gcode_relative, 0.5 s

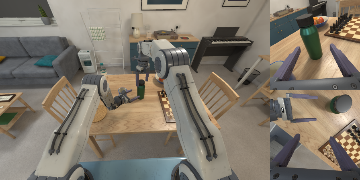R 838 -82 293, 0 0 -100, 63 -78 0, 80. L 888 -29 134, 67 -69 -27, -74 -66 -13, 80. Camera 243 -4 763, 74 -3 -67, -5 -100 0

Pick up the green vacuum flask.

T1 G91 G1 X7.2 Y5.8 Z-6.3 A-0.1 B0.2 C-6.6 S80.0
T2 G91 G1 X15.1 Y-9.7 Z-13.7 A-4.3 B1.4 C5.3 S80.0
